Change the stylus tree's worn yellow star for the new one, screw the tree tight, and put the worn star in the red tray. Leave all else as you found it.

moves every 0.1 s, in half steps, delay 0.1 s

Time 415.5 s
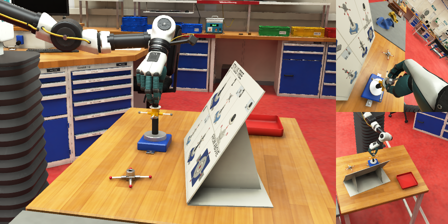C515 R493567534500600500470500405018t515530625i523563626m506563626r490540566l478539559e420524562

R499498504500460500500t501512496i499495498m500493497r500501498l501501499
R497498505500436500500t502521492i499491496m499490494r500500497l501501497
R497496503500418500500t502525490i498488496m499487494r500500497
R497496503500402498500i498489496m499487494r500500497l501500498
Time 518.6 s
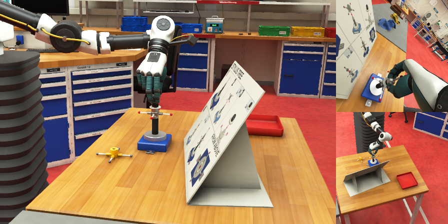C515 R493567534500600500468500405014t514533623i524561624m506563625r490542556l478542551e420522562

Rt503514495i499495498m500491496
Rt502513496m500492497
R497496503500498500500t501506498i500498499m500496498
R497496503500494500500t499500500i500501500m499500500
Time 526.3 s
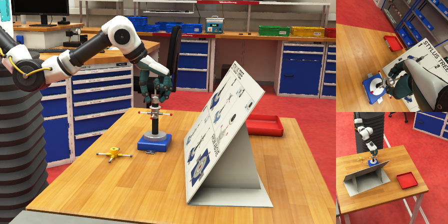C515 R491567534500600498575501567026t515527624i524567625m506567625r490540566l478540558e402548534

R498494499502386501500
R498494500502404501500
R498494500502416501500l501499501
R496494501502436500500
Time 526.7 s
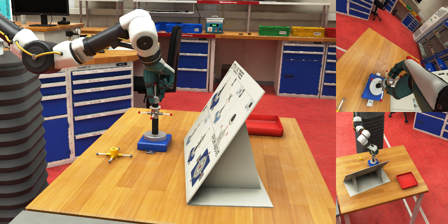C515 R492567533500600499527501596026t515527624i524567625m506567625r490540566l478539559e414532531

R497494503502464500500
hold
hold
R496494501
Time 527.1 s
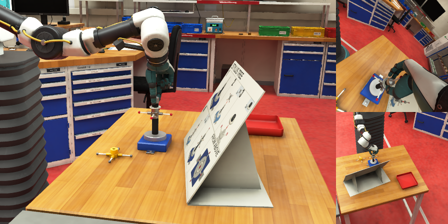C515 R491567533500600500511500599026t515527624i524567625m506567625r490540566l479539560e417526532

hold
hold
Rt500504500i500496500m500495500
R497496503500502500500
R497496503500508500500t500504500i500496500m500495500
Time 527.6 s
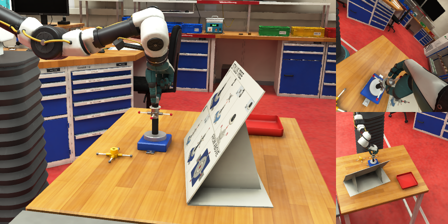C515 R491567533500600500511500599022t515529624i524566625m506565625r490540566l479539560e417526532

R497496503498518500500t500504500i500496500m500500499
R497498503498544500500t501500500i500500501m500499499
R497498503500570500500t501509498i499497499m500494498r500500499l500500499
R497498503500592498500t502518494i499493497m499489496r500500497l500500497
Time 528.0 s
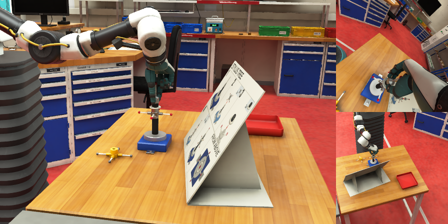C515 R491567533500600499530501595018t515530624i524563626m507564625r490540566l479539560e411536530

R497496505500606498500t502525490i498489495m499486494l501500497
R497496505500616500500m499486494r500500497
R499496506500624500500t502523491i499489497m499485494r500500497l501501497
R501496504500624500500
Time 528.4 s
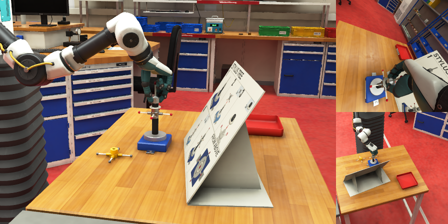C515 R491567534500600500590500543013t516534624i523561624m506563625r491540562l479539556e400551536

R501496504500624500500r500500497l500500498
R501496504498624500500r500500497l500500498
R501496504498624500500
R500496502499622502500
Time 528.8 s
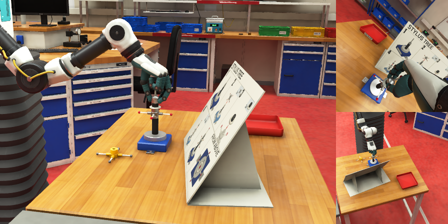C515 R492567534500600501593500463013t516533624i524560625m505562625r491540559l479540553e398553554

R500496502499624502500t501523491r499501498l500501498
R500496502499624502500t501522491i498491496m500487494
R500496502499620502500
R498496500499614502500t501524490m500486494r500502499l500501499
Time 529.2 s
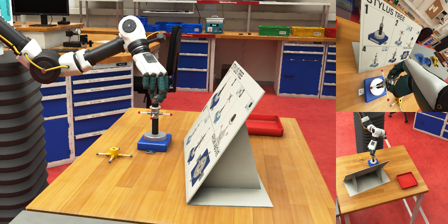C515 R493567534500600501537501407013t516533624i524559624m506562625r490541557l479541551e407544563

R498494500498598500500
R498494500498584500500
R498494500500574500500
R496494501500552500500t500521492i498492497m500487494r500501499
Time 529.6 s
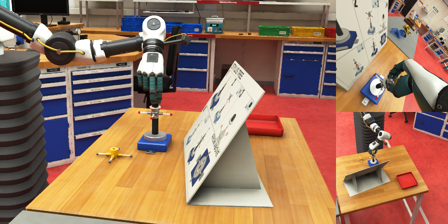C515 R493567534499600500485500401013t516533624i524560624m506562625r490542556l478541551e418527563

Rt500515495i499495499m500489496
R497494503502506500500
hold
hold
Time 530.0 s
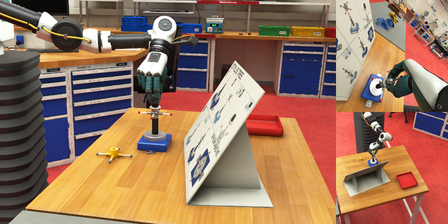C515 R493567534499600500468500405014t515533624i524560625m506563626r490543556l478541551e420522562

R497496503500496500500t500510497i499497499m500493498
R497496503500490500500t500502500i500499500m500499500
R497496505500468500500t500498500i500502500m500502500
R497496505500444498500t500497500i500504500m500504500
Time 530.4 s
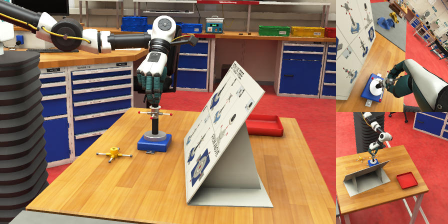C515 R493567534499600500473500404016t516531624i524561625m507563626r490543556l478541551e419526563

R495496505500428498500t500496500i500505500m500504500
R495496503500412500500i500503500
R496498501500398500500t500498500
R496498501500384500500r500499501l500499501
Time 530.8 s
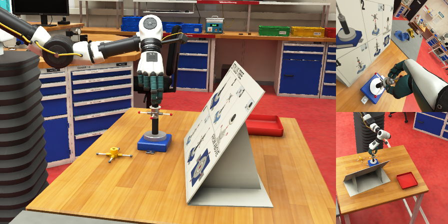C515 R492567534499600501532501405024t516528624i524566625m507568626r490543556l478541551e408542563

R494498501500378498500t500499500m500500499r500498502
R494496501500376498500i500501500r500499503l500499503
R494496501500374498500r500499507l501499506
R496494501500374500500r500499506
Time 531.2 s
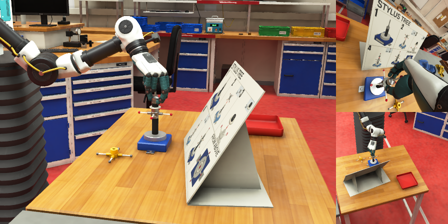C515 R492567534499600500586501448025t516527624i524566625m507568625r490541558l478540553e399553555

R496496501500374500500
R496496501500374500500r500500502l500500502
R496496501502374500500r500500502l500500502
R496494499502374500500
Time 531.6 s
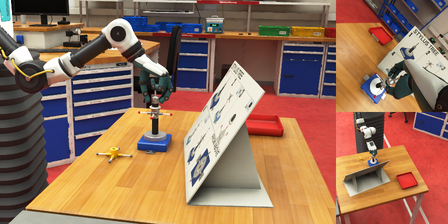C515 R491567534500600498596501529025t515527624i524567625m507568625r490541564l479540558e400551538

R498496499502376501500r500500502
R498494499502386501500
R498494500502402501500
R498494500502416500500
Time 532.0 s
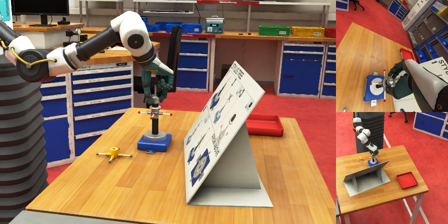C515 R492567533500600499547501588025t515527624i524567625m507568625r490540566l479540559e410537530

R496494501502432500500
R496494501500462500500
R496496501500486500500
R496496501
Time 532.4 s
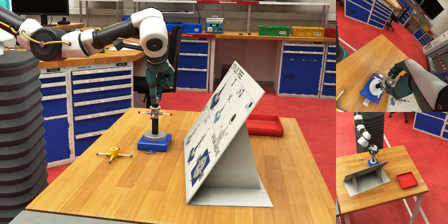C515 R492567533501600500511500599025t515527624i524567625m507568625r490541566l479540559e417526532

hold
Rt500504500i500496500m500495500
hold
R497496503500504500500t499504500i500495500m500495500
